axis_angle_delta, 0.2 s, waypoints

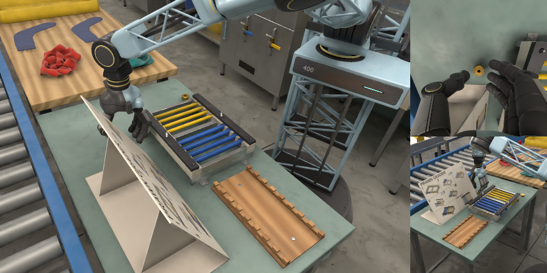R 670 -415 816, 0 -1 -100, -94 34 0, 38, tips 0 -32 176, 30 30 178, 0 30 178, -30 30 178. Base. Camera 1130 180 1415, -65 -42 -63, -58 81 5

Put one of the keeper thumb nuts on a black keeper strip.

position: 0.0 0.0 -0.1; rotation: -0.26 -0.91 -0.33 0.1; gripper: 3.9; thumb: 0.0 0.0 0.0; index: 0.0 0.0 0.0; middle: 0.0 0.0 0.0; ring: 0.0 0.0 0.0
base: 0.0 0.0 0.0
